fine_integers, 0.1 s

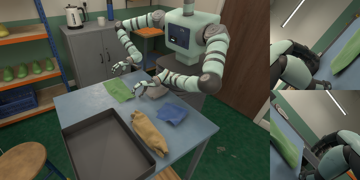R 493 -160 32, 65 2 -76, 75 9 65, 42, tips 13 12 104, 18 67 105, 4 67 105. L 495 111 33, 65 -2 -76, -75 8 -65, 42, tips 13 -12 105, 18 -67 106, 3 -67 105. Base. Camera 854 686 576, -41 -68 -60, -85 52 -1
49346,-15998,3178,17083,18934,6609,4241,1257,1207,10448,1782,6714,10504,387,6703,10530,49468,11123,3303,-17202,18817,-6620,4219,1281,-1206,10477,1815,-6673,10563,308,-6697,10535,0,0,0

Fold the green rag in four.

49498,-16155,3891,16712,19856,6611,4577,1267,1032,10443,1778,6860,10500,391,6839,10523,49922,11356,4020,-16909,19657,-6582,4581,1291,-1000,10471,1812,-6837,10559,313,-6879,10526,7,0,0
